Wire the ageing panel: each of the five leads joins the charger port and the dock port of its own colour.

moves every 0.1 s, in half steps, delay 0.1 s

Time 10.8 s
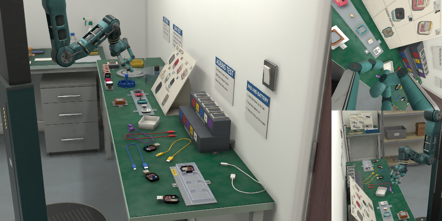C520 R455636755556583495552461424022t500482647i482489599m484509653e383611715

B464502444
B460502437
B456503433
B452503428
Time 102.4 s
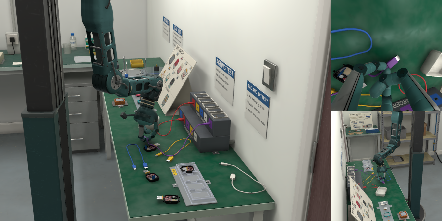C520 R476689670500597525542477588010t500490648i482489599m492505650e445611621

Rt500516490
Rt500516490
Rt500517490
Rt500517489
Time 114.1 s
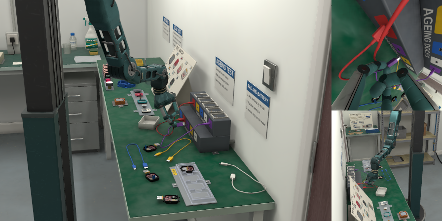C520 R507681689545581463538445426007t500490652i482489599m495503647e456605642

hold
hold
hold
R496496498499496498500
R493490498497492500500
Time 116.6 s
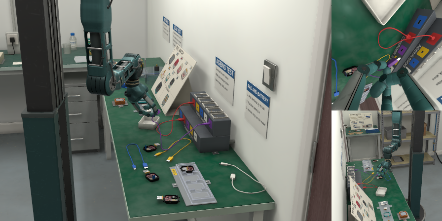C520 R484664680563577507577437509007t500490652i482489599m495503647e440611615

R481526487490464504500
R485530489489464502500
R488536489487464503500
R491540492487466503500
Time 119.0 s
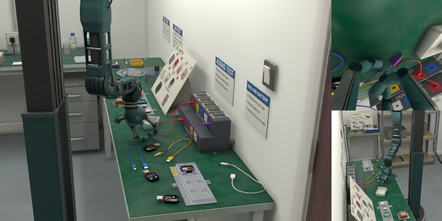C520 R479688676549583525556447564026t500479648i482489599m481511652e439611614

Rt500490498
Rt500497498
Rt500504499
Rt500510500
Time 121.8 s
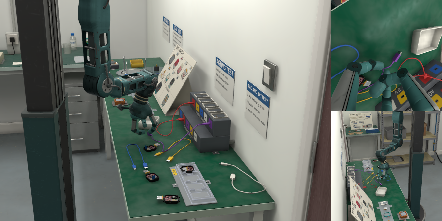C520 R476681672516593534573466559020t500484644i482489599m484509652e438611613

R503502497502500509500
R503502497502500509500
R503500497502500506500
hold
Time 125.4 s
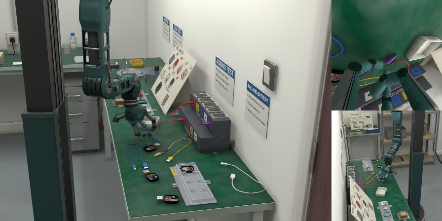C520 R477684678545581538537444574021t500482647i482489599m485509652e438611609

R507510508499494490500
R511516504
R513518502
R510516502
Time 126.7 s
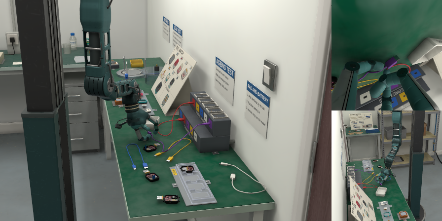C520 R481688680548578540531443576020t500483640i482489599m485509652e439611612

Rt500500504m517490490
Rt500508507m517490490
Rt500508507m513493491
Rt500508506m513492488
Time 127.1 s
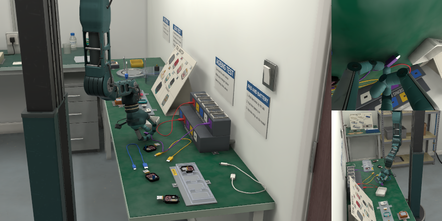C520 R480688680548578539531443576009t500485646i482489599m497501647e439611611

Rt500509504m515491487
Rt500515498
Rt500522489
Rt500512493
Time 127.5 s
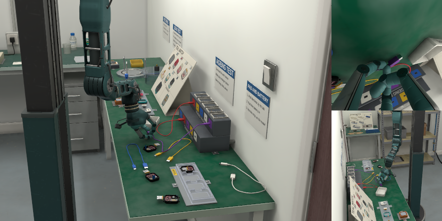C520 R480688680548578539531443576005t500489653i482489599m499500646e439611611

Rt500504496
Rt500502497
hold
Rt500505496
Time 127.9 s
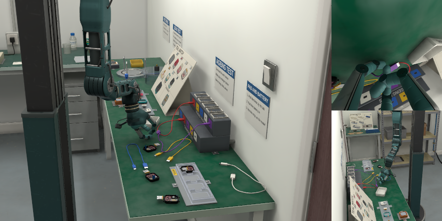C520 R481688680548578540531442575006t500488651i482489599m501499644e439611611

Rt500506496
hold
Rt500507496
R499500498t500510494
R499496498t500511493
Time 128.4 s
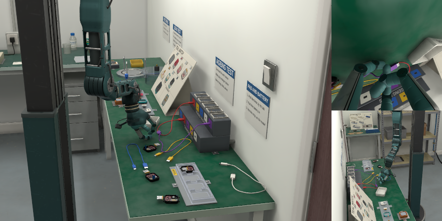C520 R481688680548578540531442576008t500488650i482489599m503498643e439611611

R500488500t500513493
R501480502t500510494
R501474502t500507496
R501468502t500506497
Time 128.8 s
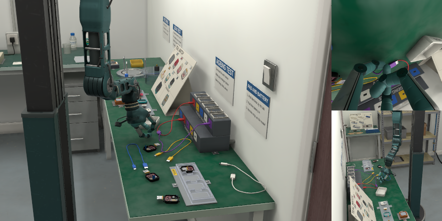C520 R481685680548578540531443576008t500488650i482489599m504498642e438611611

R500466500
R500468500t500505498
R500472500
hold
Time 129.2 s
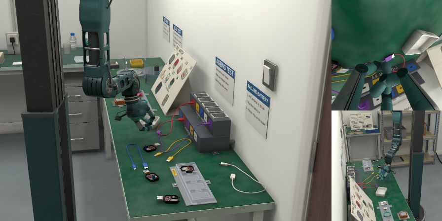C520 R481678680548578540531443576012t500492648i482489599m512493635e438611609

hold
Rt500501500
Rt500500501
Rt500501500
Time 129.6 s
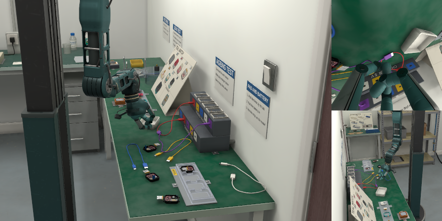C520 R481677680548578540531442576012t500492648i482489599m512493634e438611609

R500498500t500502497
Rt500501498
Rt500487502m493504508
Rt500487502m485509513
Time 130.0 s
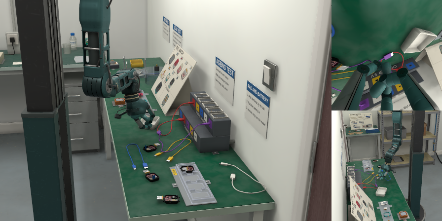C520 R481677680548578540531442576011t500493647i482489598m512493634e438611609

Rt500487501
Rm485509510
Rt500498498m486508507
Rt500502498m487508506
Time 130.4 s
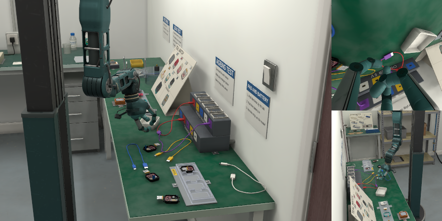C520 R481677680548578540531442576015t500479649i482489598m496502648e438611609

Rt500504496
Rt500503498
Rt500501500
hold
hold
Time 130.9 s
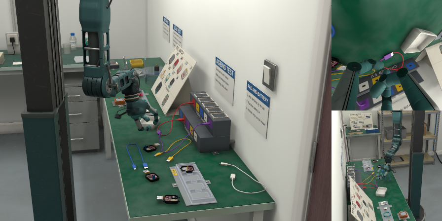C520 R481677680548578540531442576021t500482646i482489598m485509653e438611609

R510508505501506504500
R516518510504514510500
R523522514503518513500
R526524515505518515500
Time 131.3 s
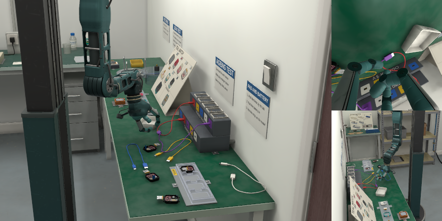C520 R483680681547580538539443572021t500482646i482489598m485509653e438611611

R523522512503516513500
R518520508504514510500
R514518507502510506500
R511520504
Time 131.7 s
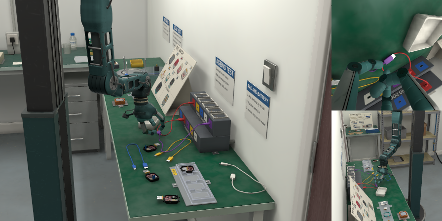C520 R487685684544583535552445566021t500482646i482489598m485509653e441611618

R510518502
R508516501
R506512500
R504508499
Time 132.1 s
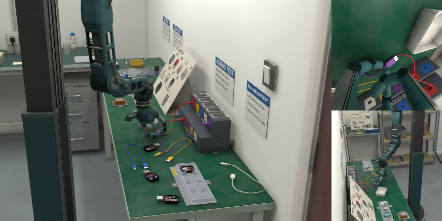C520 R489688684544583534552445565021t500482646i482489598m485509653e443611620

R503506500t500501499
Rt500501497
R504504502t500499497
Rt500497498
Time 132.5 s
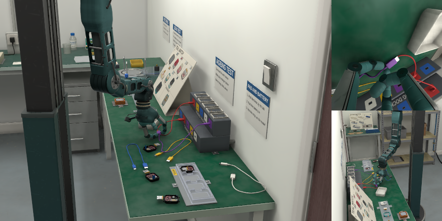C520 R489689684544583534553446565019t500484643i482489598m485509653e443611621

Rt500498498
Rt500499498
Rt500500499
R503502500t500501500
R504502502t500502502
Rt500503504
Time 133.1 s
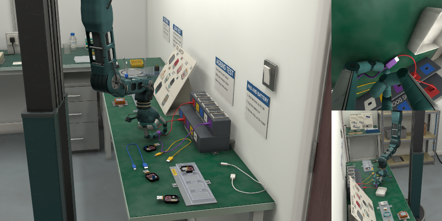C520 R490689684544583534553445565020t500484640i482489598m485509653e443611621

Rt500502505
Rt500500505
Rt500497504
Rt500494502
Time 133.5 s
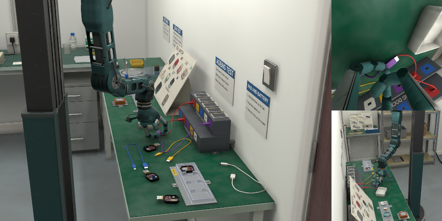C520 R490689684544583534553445565018t500487645i482489598m485509653e444611621

Rt500492499
Rt500499499m510494499
Rt500503500m517490490
Rt500512502m517490490
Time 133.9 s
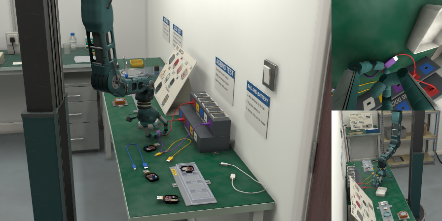C520 R491689685544583534552445565019t500484644i482489598m486508653e444611622

Rm515491490
Rm515491487
Rm516491487
hold
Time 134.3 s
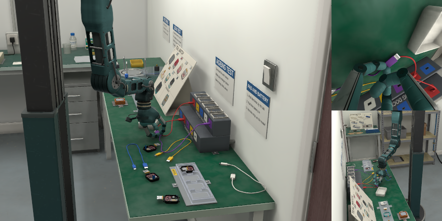C520 R490689684544583534552445565007t500490648i482489598m496502649e444611621

Rt500507497m514492489
hold
hold
R501498502
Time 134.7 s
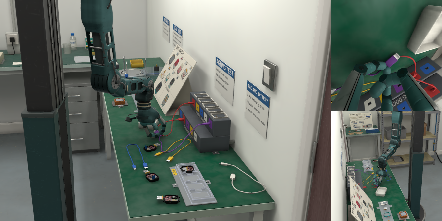C520 R490689684544583534552445565007t500490648i482489598m496502648e443611621

R501492502
R500484500
R500476500
R498470501
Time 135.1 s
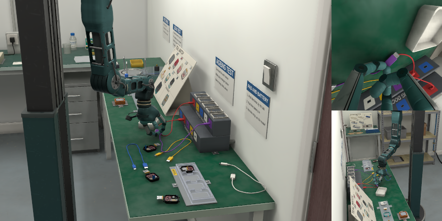C520 R490687684544583534552445565007t500490649i482489598m497502648e443611621

R500466500
R500466500
R500470500
R500482500
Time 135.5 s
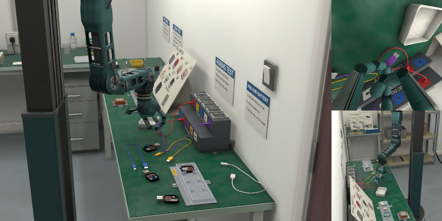C520 R490679684544583534552445565007t500490649i482489598m497502648e442611619

hold
hold
hold
R496494501503508503500
R492486499507516508500
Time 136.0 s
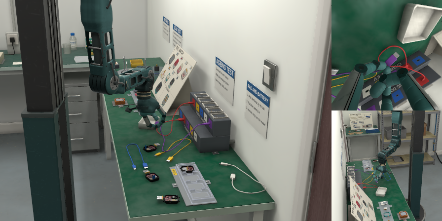C520 R490678684544583534552445565007t500490649i482489598m497502648e442611619

R487478498509522513500
R483474496510526515500
R483472499512528516500
R485474498512530516500
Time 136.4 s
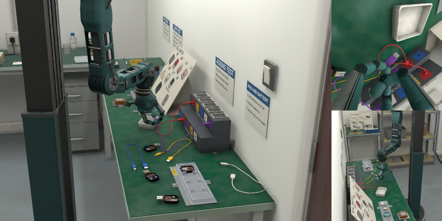C520 R488674684542584533566446553007t500490649i482489598m497502648e441611618

R487474498512532516500
R490474498512530516500
R494476500512530516500
R497480500510532515500
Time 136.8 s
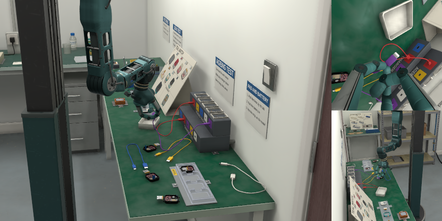C520 R485668684539587531582452531007t500490649i482489598m497502648e441611616

R497482500510532518500
R500484500510530518500
R503486500510530515500
R504490502510530515500
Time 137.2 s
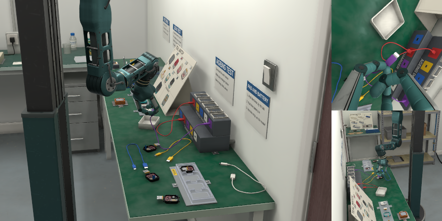C520 R484664683535589529592462507007t500490649i482489598m497502648e441611616

R507492502510532518500
R510494502510532518500
R511498501509530516500
R513502502509530516500
